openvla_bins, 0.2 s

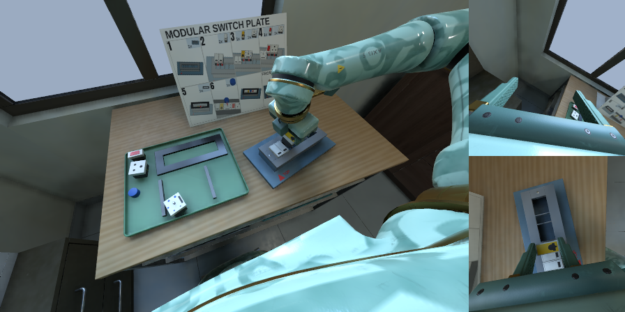R 165 -61 451, 32 31 89, 55 71 -44, 43. L -487 33 25, -48 -27 84, 78 -57 26, 110. Base. Head -23 57. Camera 1189, 0 -54 -84

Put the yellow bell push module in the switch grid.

128 130 131 128 128 128 76 128 128 128 128 128 128 255 128 128 128 128 128
